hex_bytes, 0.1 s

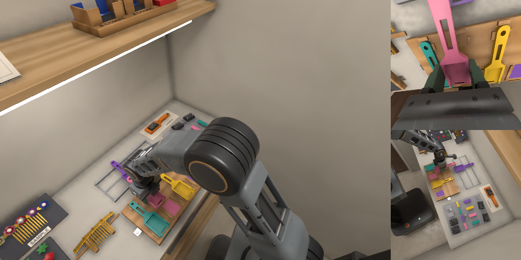R -165 677 315, -1 100 1, 57 0 82, 51. Base. Camera 759, 0 73 68, 100 -1 0

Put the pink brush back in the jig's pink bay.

72884480F8008008008FC800800800
